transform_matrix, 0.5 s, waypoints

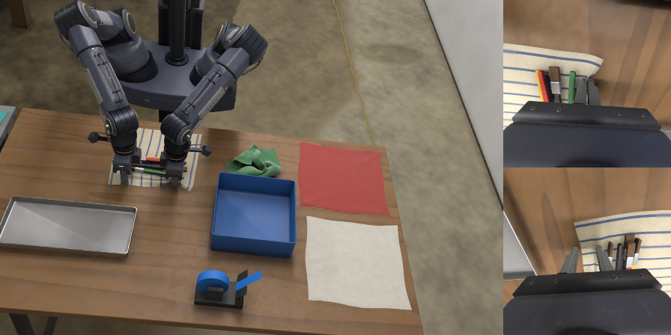R 562 -76 24, 0 0 -100, -100 0 0, 34. L 553 69 13, -2 0 -100, 100 0 -2, 2. Base. Camera 1624 181 1248, -68 7 -73, -3 99 12
right matrix: -0.002 -1.000 -0.002 0.562 -1.000 0.002 -0.001 -0.076 0.001 0.002 -1.000 0.024; gripper: 0.034
left matrix: -0.003 1.000 -0.024 0.553 1.000 0.003 0.003 0.069 0.003 -0.024 -1.000 0.013; gripper: 0.002
base: 0.000 0.000 0.000

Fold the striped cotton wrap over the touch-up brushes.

right matrix: -0.002 -1.000 -0.001 0.560 -1.000 0.002 -0.001 -0.077 0.001 0.001 -1.000 0.013; gripper: 0.031
left matrix: -0.002 1.000 -0.027 0.552 1.000 0.003 0.004 0.070 0.004 -0.027 -1.000 0.010
